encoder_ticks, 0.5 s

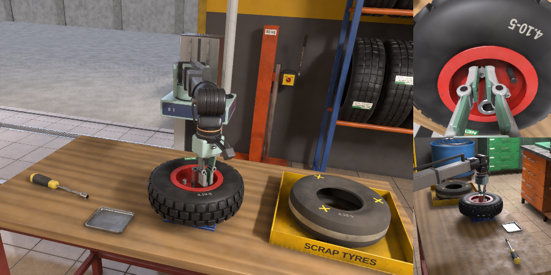R joints -19 97 195 195 0 -97 -30, 849 272 129, 0 0 -100, 75 -66 0, 9. Torso joints 566. Base. Camera 1614 427 586, -90 -19 -39, -23 97 5
1834,3149,195,195,2048,946,1708,9,566,0,0,2048

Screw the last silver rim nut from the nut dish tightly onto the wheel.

1835,3147,195,195,2049,949,2572,0,566,0,0,2048
